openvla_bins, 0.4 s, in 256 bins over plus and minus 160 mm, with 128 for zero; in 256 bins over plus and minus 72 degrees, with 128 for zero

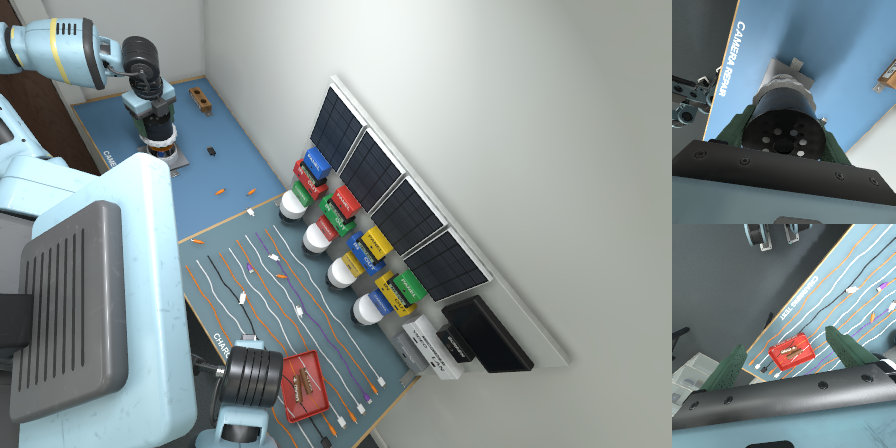R -177 291 602, -32 43 84, -2 -89 45, 110. L -493 -274 885, -31 42 85, 59 -62 52, 76. Base. Camera 940, 32 -43 -84

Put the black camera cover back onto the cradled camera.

128 128 128 128 128 128 255 124 133 139 128 128 128 148 128 128 128
